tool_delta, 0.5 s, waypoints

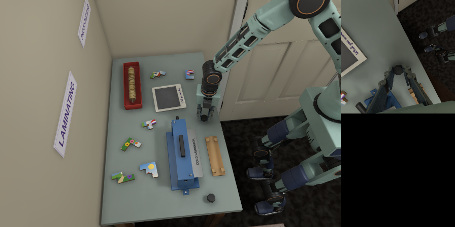R 132 895 615, -1 100 0, 99 1 -16, 28. Base. Camera 925, -2 82 58, 100 2 0

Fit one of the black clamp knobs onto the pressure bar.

R479475427500500458491 B500500500
